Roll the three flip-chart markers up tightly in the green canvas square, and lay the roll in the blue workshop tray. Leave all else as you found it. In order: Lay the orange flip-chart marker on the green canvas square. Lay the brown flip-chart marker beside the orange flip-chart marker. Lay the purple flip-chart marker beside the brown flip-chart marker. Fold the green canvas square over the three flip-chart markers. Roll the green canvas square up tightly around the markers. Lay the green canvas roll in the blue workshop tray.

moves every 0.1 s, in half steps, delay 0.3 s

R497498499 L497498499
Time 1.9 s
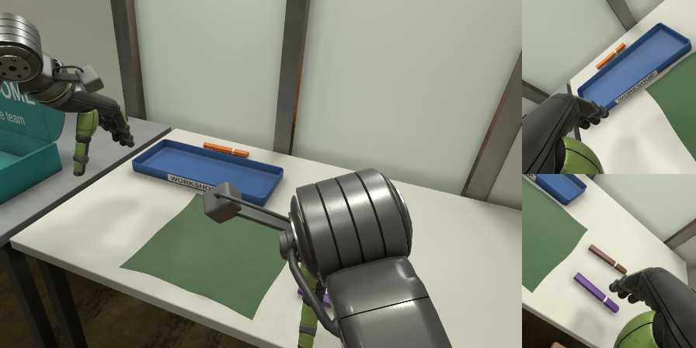C531 R524586322500600499537501593096t515488623i521606624m504606625r487607622l472604602e528564229 L437580391500600499464499407096t515512623i521394624m504394625r487393622l472396602e362567355

hold
Li501500500r500511501l500502501
Li502500500m501500500r500542494l502524507
Lm502500500r502564467l506554496
Li502500500r503552448l507562468
Lr502525456l504538454
Ll502512462
Lr500500495l500500484
Lr500499495l501500494
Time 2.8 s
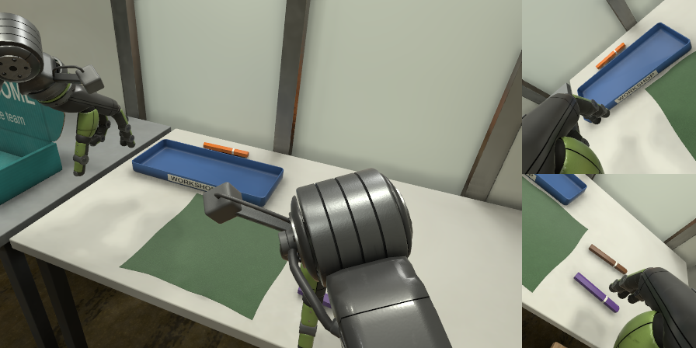C531 R524586322500600499537501593096t515488623i521606624m504606625r487607622l472604602e528564229 L437580391500600499464499407096t515512623i523395624m506394625r489457592l477449598e362567355

Lr500500498l500500498
Ri501500500r500489501l500498501 Lr500500498
Ri502500500m501500500r500458494l502476507 Lr500500499
Rm502500500r502436467l506446496
Rm502500500r503448447l507438468
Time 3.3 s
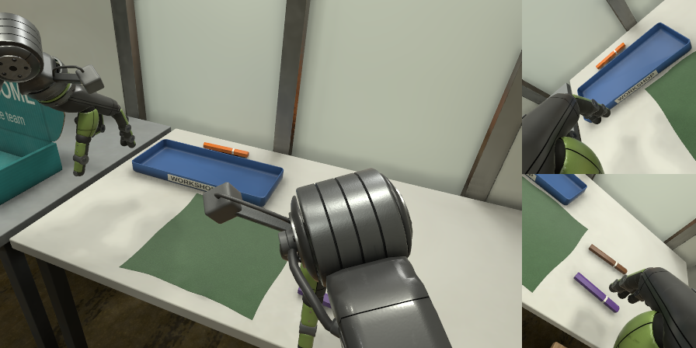C531 R524586322500600499537501593096t515488623i521606624m504606625r487607622l472604602e528564229 L437580391500600499464499407096t515512623i524395624m506394625r490460568l479461560e362567355

Ri501500500r502476456l504462454 Lr500499499
Rl502488462
Rl500500484
Rr500501495l501500494
Rr500500498
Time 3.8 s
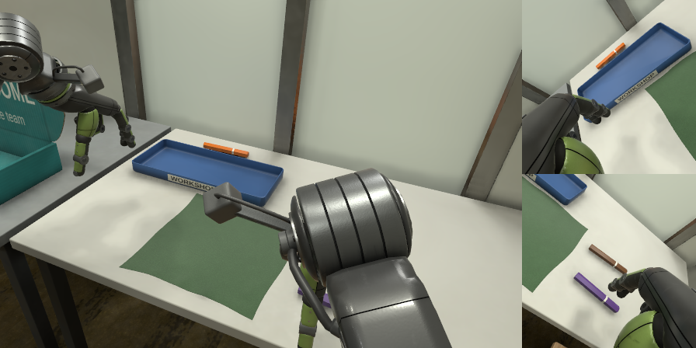C531 R524586322500600499537501593096t515488623i523605624m506606625r490539575l478538577e528564229 L437580391500600499464499407096t515512623i524395624m506394625r490460567l478461560e362567355

R492498502502500504500r500500498
R485498505504502509500r500500498
R476500511505504515500r500500498
R467500515508506521500e500506504
R459500521509508529500e500504509
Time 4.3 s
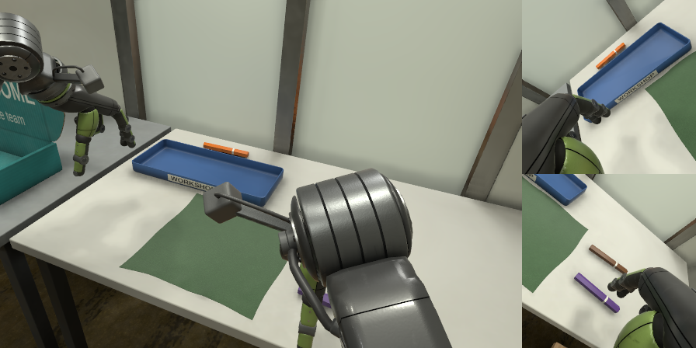C531 R523586322499600500537501593096t515488623i524605624m506606625r490540568l479539559e528564229 L437580391500600499464499407096t515512623i524395624m506394625r490460566l478461560e362567355

R451498523510510535500e500506509
R444496526509512542500e500510509
R436494528510512549500e498512514
R430488531509516556500e499512512
R429482531506518564500e498514514
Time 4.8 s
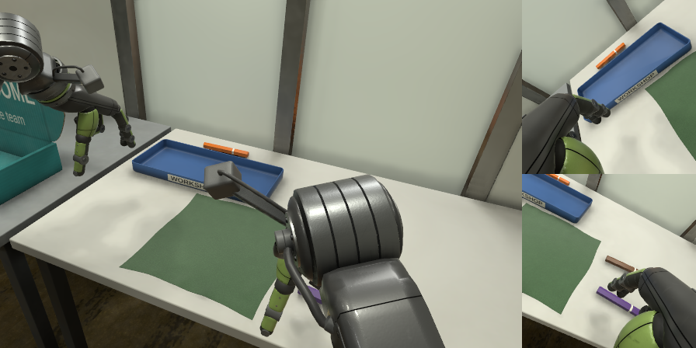C531 R513587328476597507543504590096t515488623i524605624m506606625r490540566l479539559e527565231 L437580391500600499464499407096t515512623i524395624m506394625r490460566l478461560e362567355

R427474532504520569500e498514514
R427468532500522575500e497514517
R429460531496524581500e496518515
R436454533491524588500e495518518
R443450534484524594500e496516520
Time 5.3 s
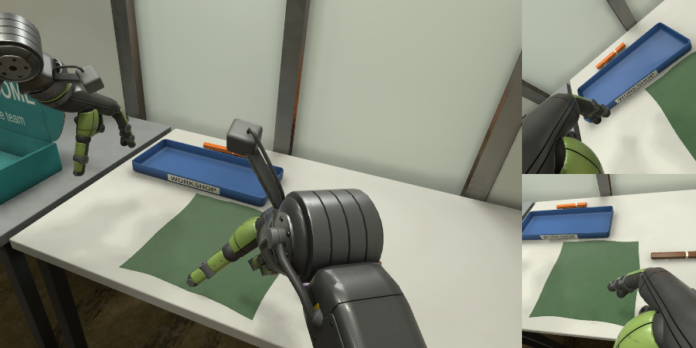C531 R493582337431569520549525583096t515488623i524605624m506606625r490540566l479539559e527569235 L437580391500600499464499407096t515512623i524395624m506394625r490460566l478461560e362567355

R452444534478524599500e494520520
R463444535472524604500e492522521
R475446536466522607500e492520521
R485452538462520611500e491520524
R497460541456516614500e491522524
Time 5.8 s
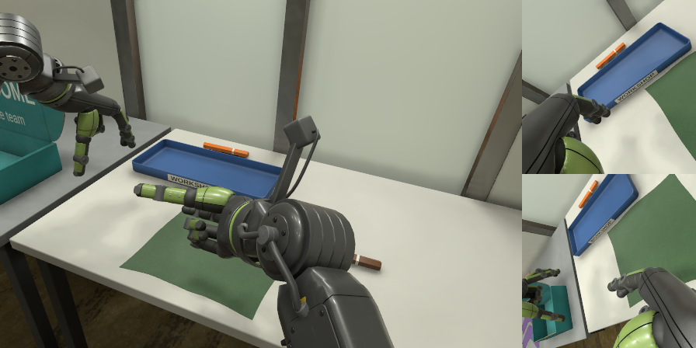C531 R476567347407499537526569567096t515488623i524605624m506606625r490540566l479539559e526573240 L437580391499600499464499407096t515512623i524395624m506394625r490460566l478461560e362567355

R507472543450512614500e490522525
R512484543446510616500e490520525
R515496546445508619500
R517508550444508621500
R518512551449512617500
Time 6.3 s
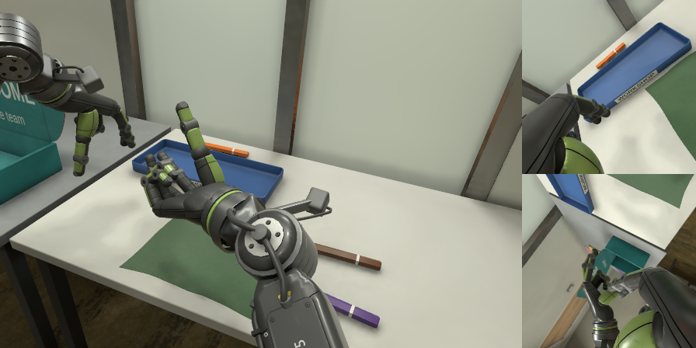C531 R475554359454441566449579535096t515488623i524605624m506606625r490540566l479539559e523579246 L437580391499600499464499407096t515512623i524395624m506394625r490460566l478461560e362567355

R513516551457518602500
R509524547461522587500
R506536537460522579500
R511540524458524575500
R522538509458526575500
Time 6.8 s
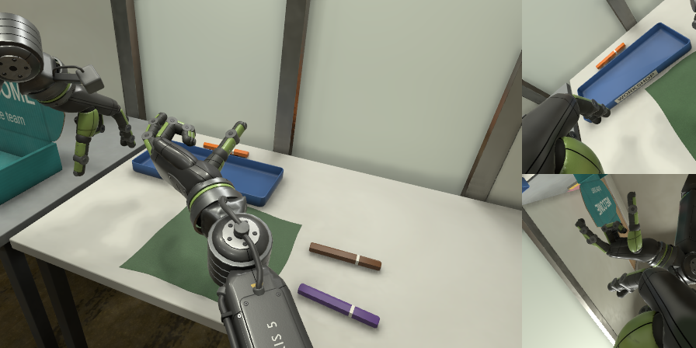C531 R483557375521468593403503523096t515488623i524605624m506606625r490540566l479539559e520583254 L437580391500600499464499407096t515512623i524395624m506394625r490460566l478461560e362567355

R529538495458528575500
R527540483456528571500
R519542474456528567500
R509544467457526563500e506482504
R501546460456526556500e508478503
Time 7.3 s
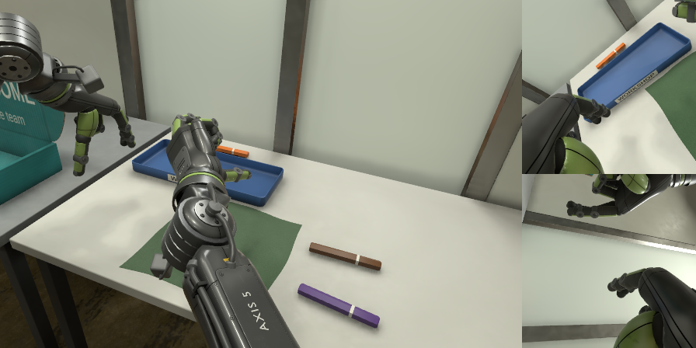C531 R489571380544531584430453554096t515488623i524605624m506606625r490540566l479539559e520580261 L437580391500600499464499407096t515512623i524395624m506394625r490460566l478461560e362567355

R494542454457524549500e507480501
R487538449461522543500e505482502
R484532448462520536500e505484502
R484528448462518531500e505484502
R483522450466518527500
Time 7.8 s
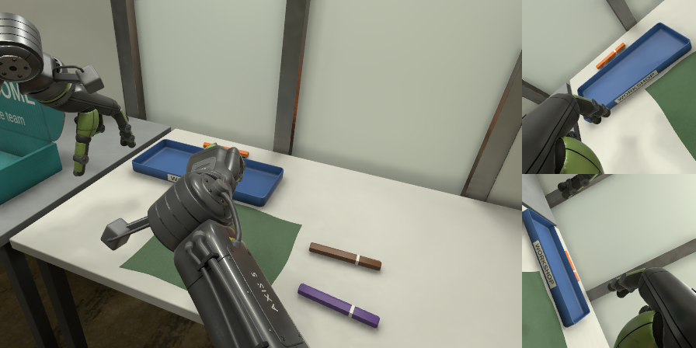C531 R491586369528582550476455586096t515488623i524605624m506606625r490540566l479539559e522576261 L437580391500600499464499407096t515512623i524395624m506394625r490460566l478461560e362566355

R484520452470516521500
R485514458473512517500
R487508464477510513500
R490506469482508509500e504488500
R491504476487506506500
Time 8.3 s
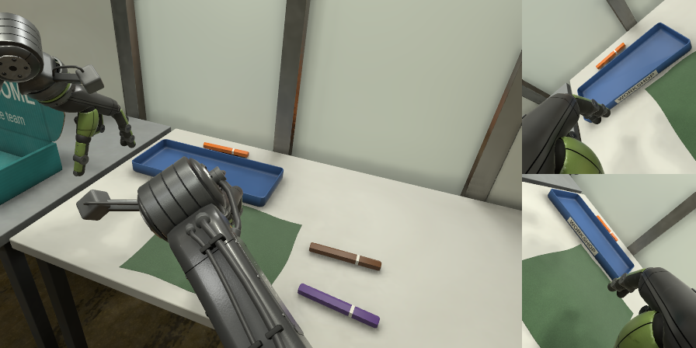C531 R487594354508598516502483599096t515488623i524605624m506606625r490540566l479539559e523572261 L437580391500600499464499407096t515512623i524395624m506394625r490460566l478461560e362567355

R492500484491504504500
hold
R497498499498500501500
hold
hold
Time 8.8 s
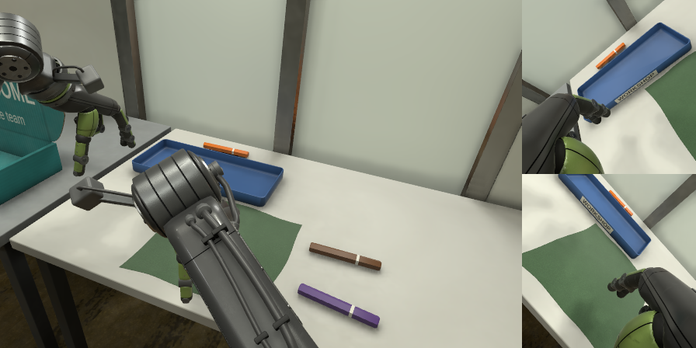C531 R484596346500600501510499599096t515488623i524605624m506606625r490540566l479539559e523570261 L437580391500600499464499407096t515512623i524395624m506394625r490460566l478461560e362567355

hold
hold
R496496497
hold
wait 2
B502500498
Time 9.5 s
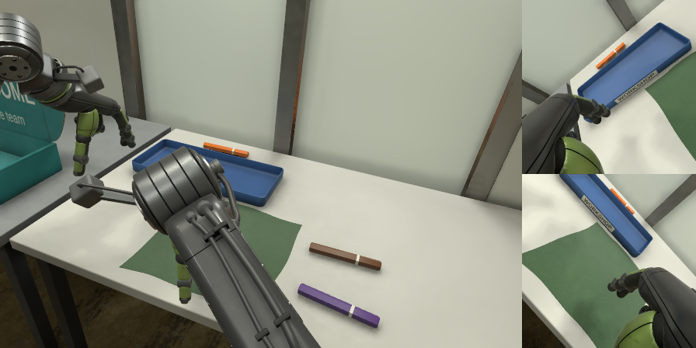C531 R484596345500600500510500599096t515488623i524605624m506606625r490540566l479539559e523570261 L437580391500600499464499407096t515512623i524395624m506394625r490460566l478461560e362567355

B509500491
B520501480
R500500504 B530501469
B539500460
B546500454
B551500449
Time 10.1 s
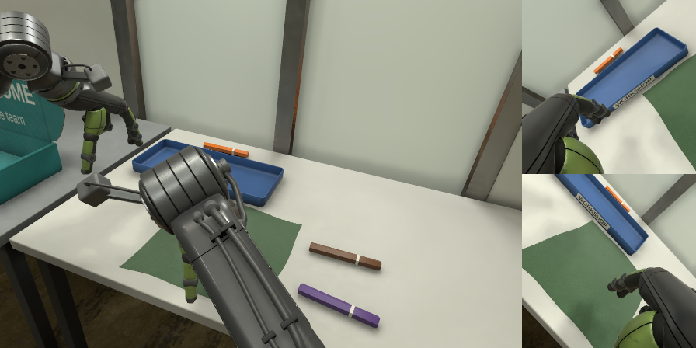C531 R488596346500600500513500599096t515488623i524605624m506606625r490540566l479539559e525570261 L442579393500600500461500408096t515512623i524395624m506394625r490460566l478461560e366567360

B553499447
B552499447
B549500450
B544500455
B537500463
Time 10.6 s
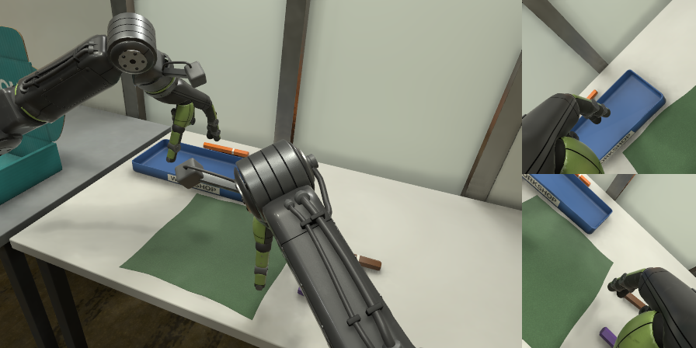C531 R514596352500600500531500595096t515488623i524605624m506606625r490540566l479539559e535570261 L478580407499600499446499416096t515512623i524395624m506394625r490460566l478461560e397567386

B527500472
B517500482
hold
hold
hold
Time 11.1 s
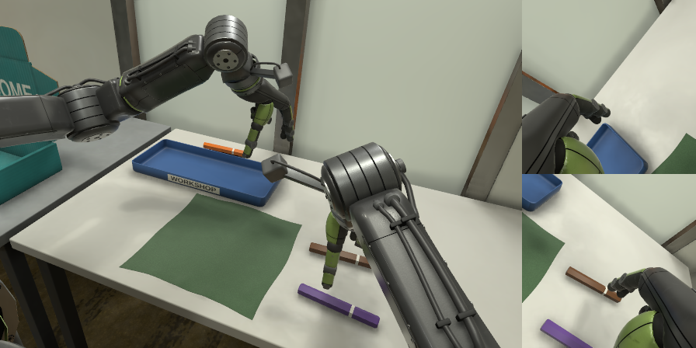C531 R539596352500600500545500589096t515488623i524605624m506606625r490540566l479539559e544570259 L511580412499600499433499426096t515512623i524395624m506394625r490460566l478461560e427567405

hold
hold
hold
hold
hold
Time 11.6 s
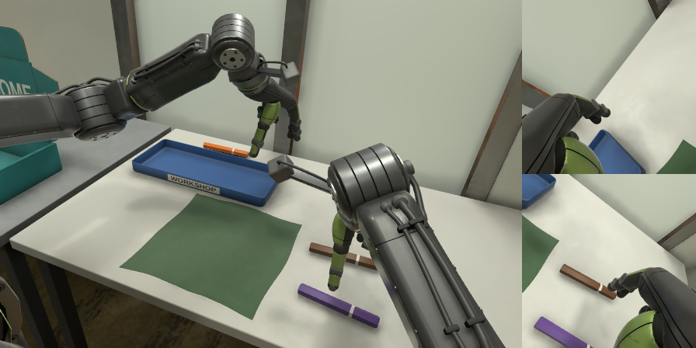C531 R539596351500600500546500589096t515488623i524605624m506606625r490540566l479539559e545570259 L512579411500600500432500427096t515512623i524395624m506394625r490460566l478461560e430567406

hold
hold
R499502527500478500500t500505501i500493501m500494500 L481514540500492500500t500495501i500507501m500506500
R502506552500456500500t500512501i500485501m500488500 L465532581500486500500t500488501i500515501m500512500
R503506563500448500500t500512501i500486501m500488500 L457540597499482498500t500488501i500514501m500512500
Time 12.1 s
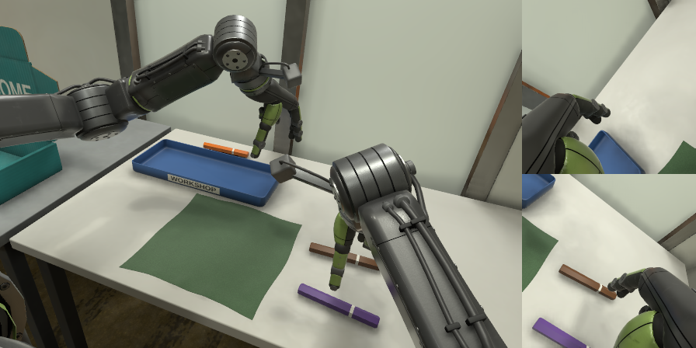C531 R540596352500600500546500589096t515488623i524605624m506606625r490540566l479539559e545570259 L513580412499600500432499427096t515512623i524395624m506394625r490460566l478461560e430567406

R503506563501448497500t500513500i500489500m500488500 L457538596499482498500t500487500i500511500m500512500
R504506560501448497500t500512500i500489500m500488500 L458536593500482500500t500488500i500511500m500512500
R503506558502448499500t500513500i500489500m500488500 L459536592502482499500t500487500i500511500m500512500
R503506558502446499500t500511500i500491500m500488500 L459538592502482499500t500489500i500509500m500512500
R503508558499446498500t500512499i500496499m500495499r500501499 L458536593502482499500t500488499i499504499m500505499r500500499l501499499e474502510
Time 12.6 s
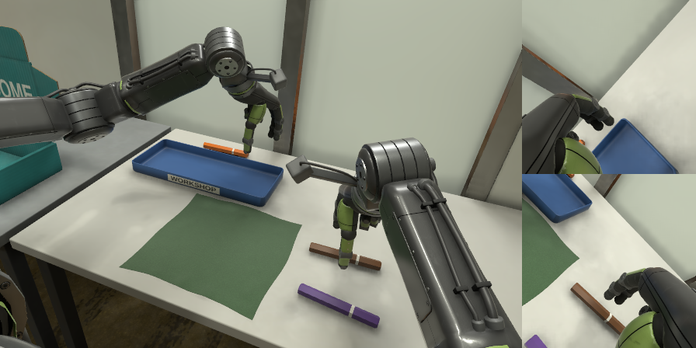C531 R541598364500600500512500599075t515501624i524590626m506593625r490540566l479539559e545571268 L505588431500600499442499419075t515499624i524410626m506407625r490460566l478461560e421571410

R506506559499448498500t500502500i500498500m500496500r500501500 L458536593502482499500t500498500i500502500m500504500r500500499l501500500e477498508
R504506556502452499500t500508499i500494499m500495499r500500499 L459536592502484499500t500493499i500506499m500505499
R502502532502470499500t502521496i499487498m500487497r500500497l500501498 L459536592500484500500t502479496i499513498m500513497r500500497l500500498
R500500509t500499500i500501500m501500500r500500501l500500501 L460538589500482500500t500501500i500499500m501500500r500500501l500499500
Rm500504501r500500501l500500501 L467542575502486499500r500500501l500500501
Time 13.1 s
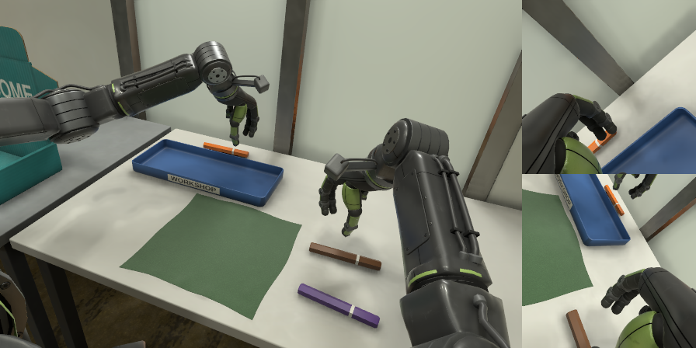C531 R542601381500600499462501593046t515518624i524578625m506579625r490540566l479539559e542570289 L493599456500600500456500410045t515482624i523422625m506421625r490460566l479461559e412572412

Rm500507502 L475544556502492499500t499513502i501492501m500493502
L486528531502496499500
hold
hold
hold
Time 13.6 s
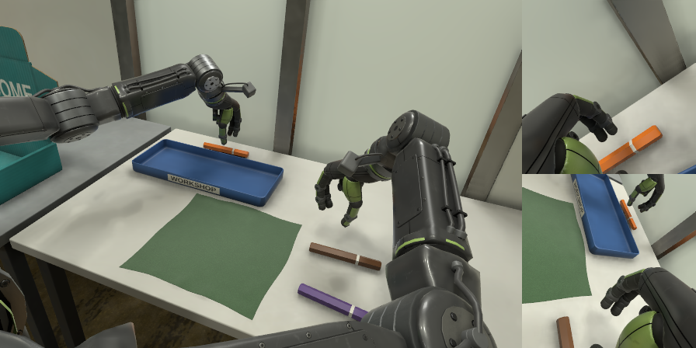C531 R542601386500600500450500587044t515518624i524577625m506577625r490540566l479539560e539569296 L483611479500600499468499405043t515482624i524423625m507423625r490460566l479461560e413572412

hold
hold
R500498496 L498496496
L498494496
hold
hold
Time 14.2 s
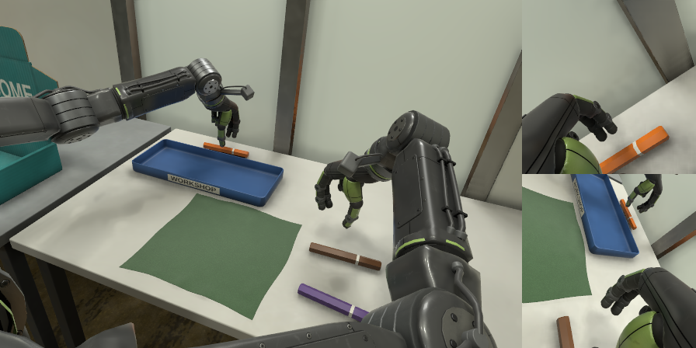C531 R543601386500600500451500587046t515517624i524577625m506577625r490540566l479539560e539569296 L483612480500600500469500405046t515484624i524423625m506423625r490460566l479461560e413572412

hold
L498498496
L499502498
L497506499
L497508499
L497508499
L497510499
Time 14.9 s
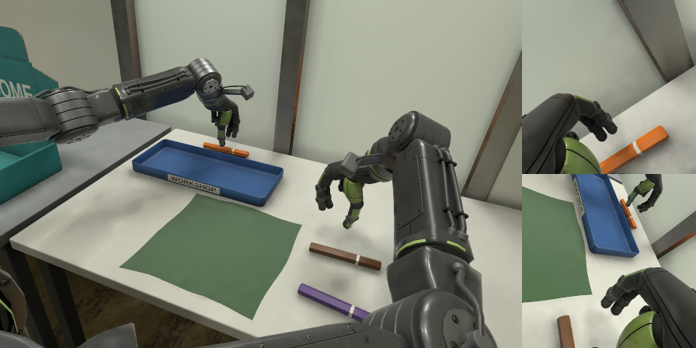C531 R543601385500600500451500587046t515517624i524578625m506577625r490540566l479539560e539569295 L483612480500600500469500405046t515484624i524423625m506423625r490460566l479461560e413572412

L499508498
L499508498
L499508498
L499508498
L499508498
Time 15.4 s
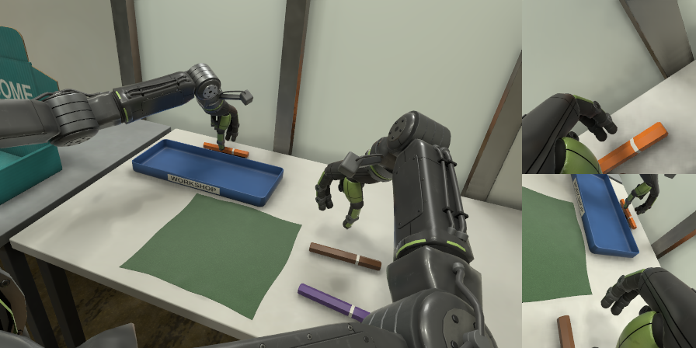C531 R543601385500600500451500587046t515517624i524578625m506577625r490540566l479539560e539569295 L483615480500600500469500405046t515484624i524423625m506423625r490460566l479461560e413573412

L499508498
L498510496
L498510496
L499508498
L499508498
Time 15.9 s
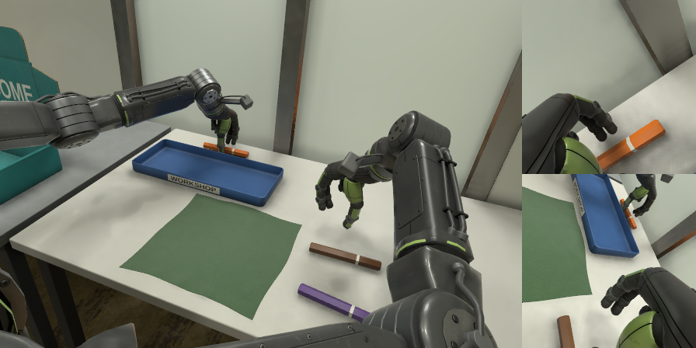C531 R543601385500600500451500587046t515517624i524578625m506577625r490540566l479539560e539569295 L483618481500600500469500405046t515484624i524423625m506423625r490460566l479461560e413574411

L500508496
L498508496
L499508498
L499498498
hold
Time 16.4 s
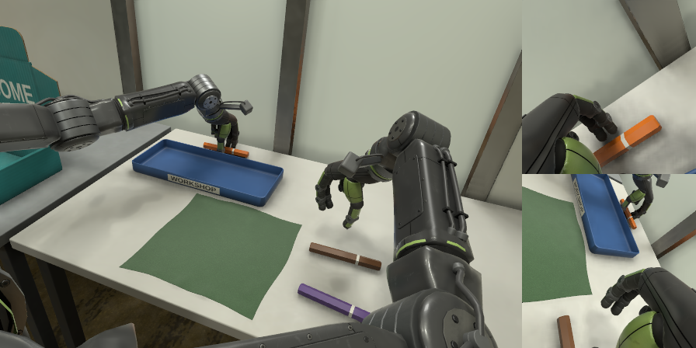C531 R543601385500600500451500587046t515517624i524578625m506577625r490540566l479539560e539569295 L483621481500600500469500405046t515484624i524423625m506423625r490460566l479461560e413576411

hold
hold
Lm501499500
hold
Lt500494500i500505500m500505500
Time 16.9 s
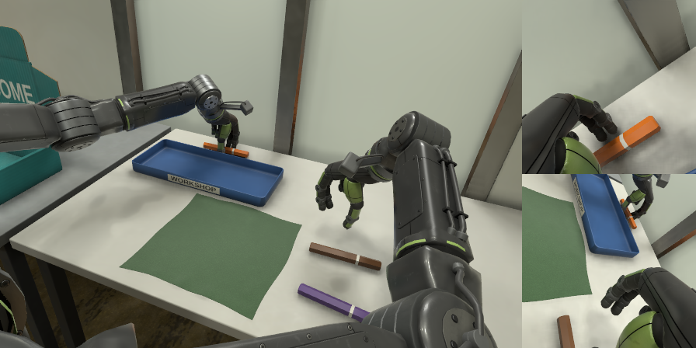C531 R543601385500600500451500587046t515517624i524578625m506577625r490540566l479539560e539569295 L483621481500600500469500405046t515484624i524423625m506423625r490460566l479461560e414576411

L499496498502502499500t500495500m500505500
hold
Lt500496500i500505500m500505500
L498498496t500496500m500505500
Lt500496500i500504500m500505500
Lt500496500i500504500m500505500
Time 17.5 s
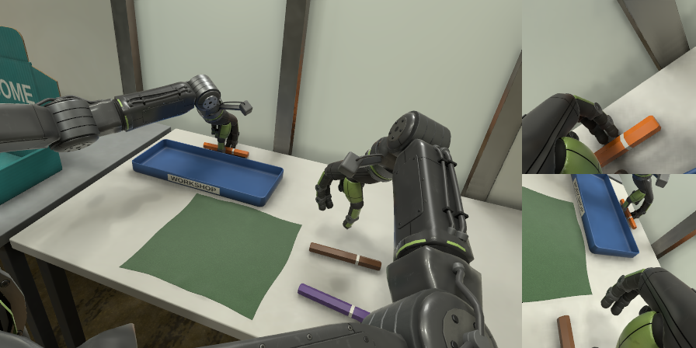C531 R543601385500600500451500587046t515517624i524578625m506577625r490540566l479539560e539569295 L483621481500600500468500405037t515480624i524427625m507427625r490460566l479461560e413576411

Lt500496500i500504500m500505500
Lt500495500i500504500m500505500
Lt500495500i500504500m500505500
Lt500495500i500504500m500505500
Lt500495500i500505500m500505500
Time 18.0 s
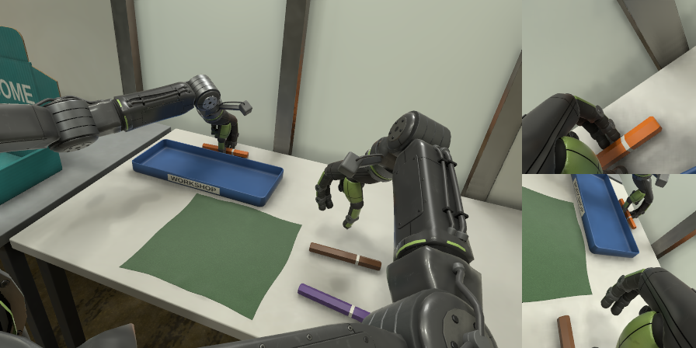C531 R543601385500600500451500587046t515517624i524578625m506577625r490540566l479539560e539569295 L483621480500600500468500405025t515475625i524434625m507435625r490460566l479461560e413576411

Lt500499500i500505500m499500500
Lt500496499i500501500m500501499
Lt500491497i499502499m500504498r500500499l500500499
Lt501485496i499504498m500507497r500500497l501500497
Lt501484495i499507497m499508497
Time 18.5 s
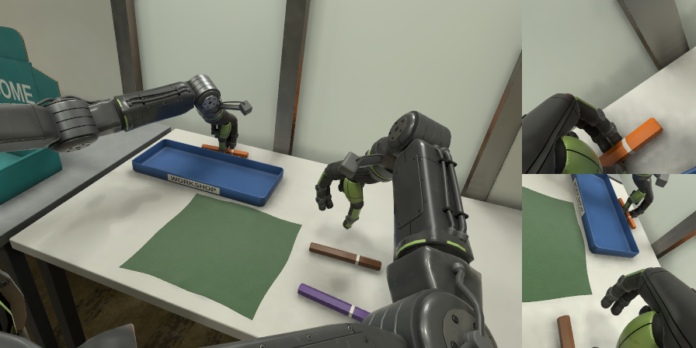C531 R543601385500600500451500587046t515517624i524578625m506577625r490540566l479539560e539569295 L483621480500600500468500405018t515472625i524439626m506439626r490460566l479461560e413576411

L499494498t501485496r500500497l501499497
L497478499r500500497l501500497
L498456496
L500434482m500507497r500500497l500500498
L500430458500502500500
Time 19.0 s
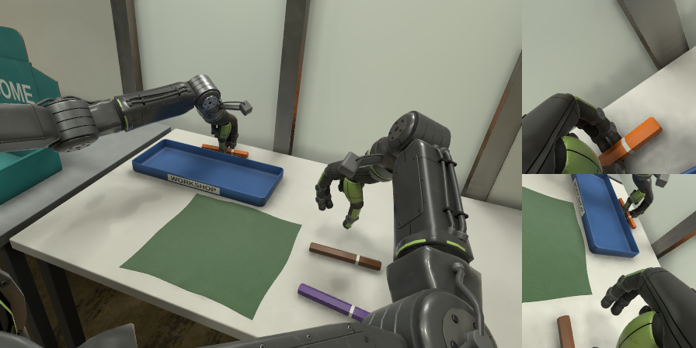C531 R543601385500600500451500587046t515517624i524578625m506577625r490540566l479539560e539569295 L483621480500600500468500405015t515470624i524439625m506440625r490460563l479461556e413576411

L501456422r500499497l500500498
L502486391
L502500377499502503500r500499498l500499498
L501500376498504501500e480526494
L503500375r500499498
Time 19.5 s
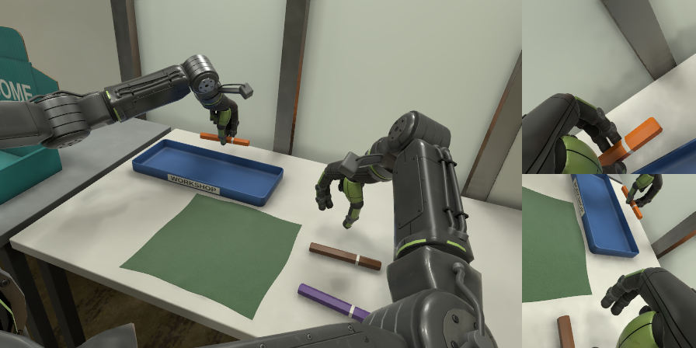C531 R543601385500600500451500587046t515517624i524578625m506577625r490540566l479539560e539569295 L483607468501600501467501405015t515470624i524439625m506440625r490460559l479461553e408575413

L504500377498502501500
L504500377r499499499l500499499
L503500375498502501500
L503500375
L504500377498502501500
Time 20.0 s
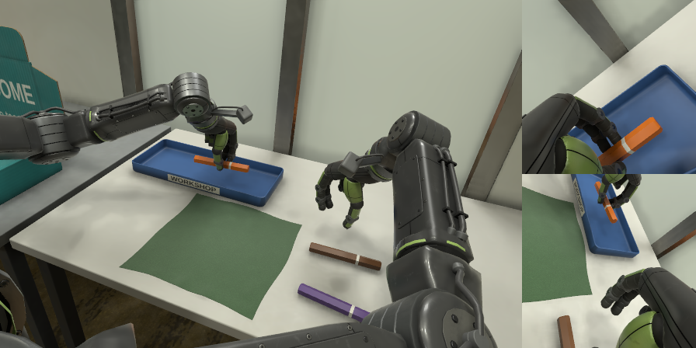C531 R543601385500600500451500587046t515517624i524578625m506577625r490540566l479539560e539569295 L485607435500600501465501406015t515470624i524439625m506440625r490458556l478460552e403583410

L505500378498504501500e543516478
L505502380e542484496
L504510386e542448513
L502522395498502501500e544438514
L500546425e530460508
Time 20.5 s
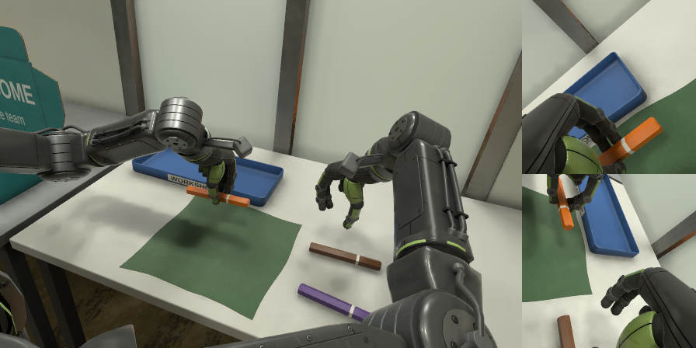C531 R543601385500600500451500587046t515517624i524578625m506577625r490540566l479539560e539569295 L486608402500600501463501407015t515470624i524439625m506440625r490458556l478459551e410590405

L499560456e516482501
L498540481e506494499
L497512495500500500500
hold
hold
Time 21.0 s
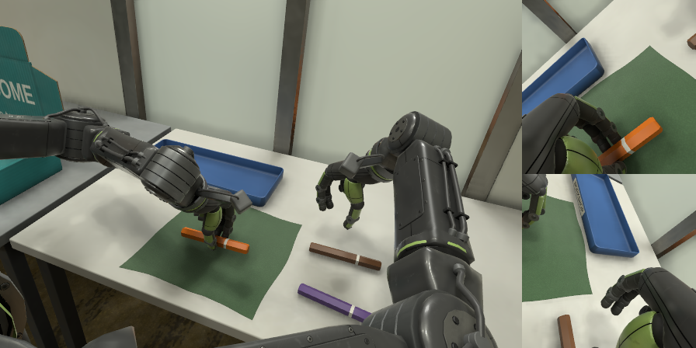C531 R543601385500600500451500587046t515517624i524578625m506577625r490540566l479539560e539569295 L487618382500600501462501407015t515470624i524439625m506440625r490458556l478459551e419580407

hold
hold
L498500501
hold
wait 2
L499498503500504500500
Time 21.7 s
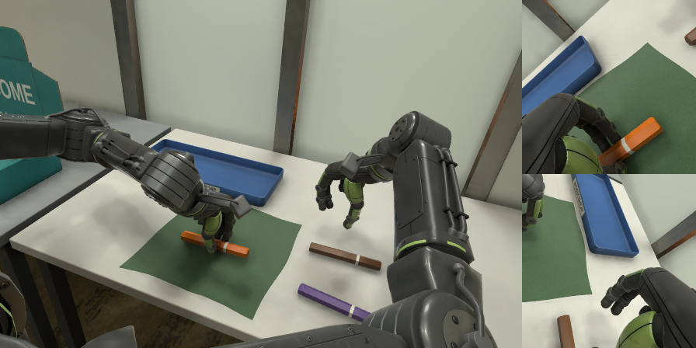C531 R543601385500600500451500587046t515517624i524578625m506577625r490540566l479539560e539569295 L487619382500600501462501407015t515470624i524439625m506440625r490458556l478459551e419580407

L501500506498510501500
L503502505498510501500
L502506504500506500500
L500508500
L497510499
L497510499
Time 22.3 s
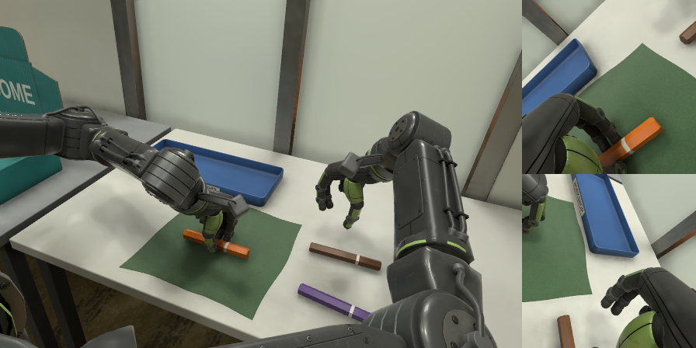C531 R543601385500600500451500587046t515517624i524578625m506577625r490540566l479539560e539569295 L488619383500600500457500410015t515470624i524439625m506440625r490458556l478459551e418579408

L497498499
hold
hold
hold
hold
